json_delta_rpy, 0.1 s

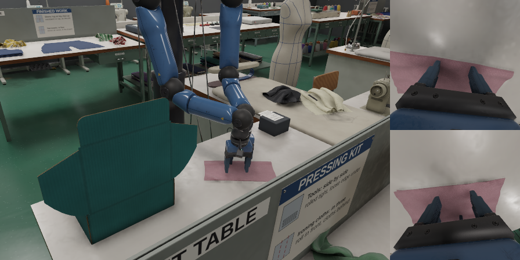R 479 -56 46, -4 4 -100, -53 -85 -1, 70. L 413 31 14, 6 -4 -100, 59 81 0, 69. Base. Camera 1165 -781 724, -71 53 -46, 59 81 3

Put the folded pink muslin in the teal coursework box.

{"right": {"position": {"x": 3.4, "y": 4.5, "z": -4.1}, "rotation": {"roll": -0.1, "pitch": 0.2, "yaw": -0.9}, "grip": 0.76}}
